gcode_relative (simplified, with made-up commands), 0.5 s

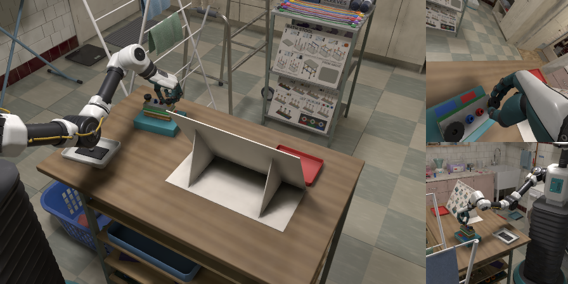R 599 -463 128, -1 0 -100, 35 -94 0, 19, tips 16 29 124, 24 63 125, 7 64 124, -10 40 63, -21 39 57. Base. Camera -614 -804 993, 75 11 -65, 14 -99 -1

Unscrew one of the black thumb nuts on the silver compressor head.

G91 G1 X0.3 Y0.3 Z0.5 A0.5 B-0.3 C60.6 S4.2
M100 (index) 0.1 -1.3 -0.8
M100 (middle) -0.5 -0.7 1.1
M100 (ring) 0.1 -0.2 -4.0
M100 (little) 0.0 0.1 -3.3
